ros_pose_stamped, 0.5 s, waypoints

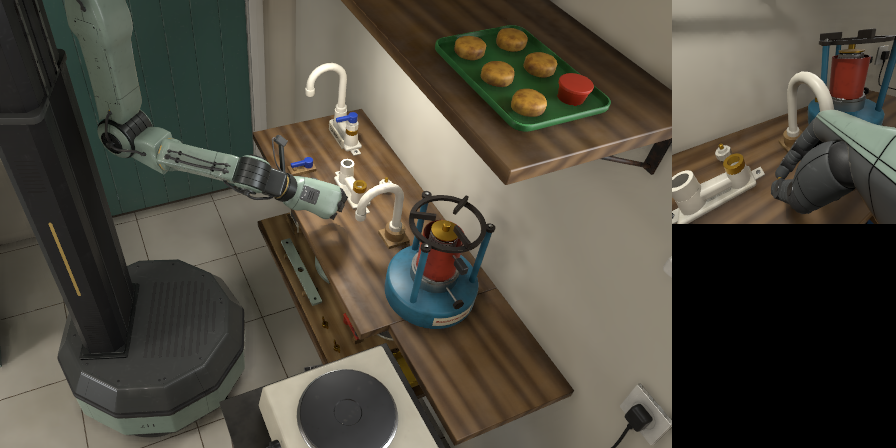R 545 -87 847, 34 54 -77, 87 -49 4, 0, tips 19 46 148, 22 67 150, 8 53 76, -13 51 67. Base. Camera 396 -1163 1899, 10 68 -72, 99 -9 5
pose: {position: {x: 0.5450, y: -0.0866, z: 0.8467}, orientation: {x: -0.808, y: -0.481, z: -0.302, w: 0.156}}
gripper: {position: 0.0000}
thumb: {thumb_x: 0.0193, thumb_y: 0.0465, thumb_z: 0.1481}
index: {index_x: 0.0218, index_y: 0.0674, index_z: 0.1497}
middle: {middle_x: 0.0082, middle_y: 0.0533, middle_z: 0.0760}
ring: {ring_x: -0.0133, ring_y: 0.0509, ring_z: 0.0674}
base: {forward: 0.0000, left: 0.0000, turn_left: 0.000}

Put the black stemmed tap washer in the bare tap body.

pose: {position: {x: 0.6102, y: -0.0170, z: 0.8749}, orientation: {x: -0.804, y: -0.487, z: -0.294, w: 0.173}}
gripper: {position: 0.0003}
thumb: {thumb_x: 0.0206, thumb_y: 0.0543, thumb_z: 0.1459}
index: {index_x: 0.0231, index_y: 0.0587, index_z: 0.1468}
middle: {middle_x: 0.0082, middle_y: 0.0533, middle_z: 0.0758}
ring: {ring_x: -0.0132, ring_y: 0.0505, ring_z: 0.0679}
base: {forward: 0.0001, left: 0.0000, turn_left: 0.000}
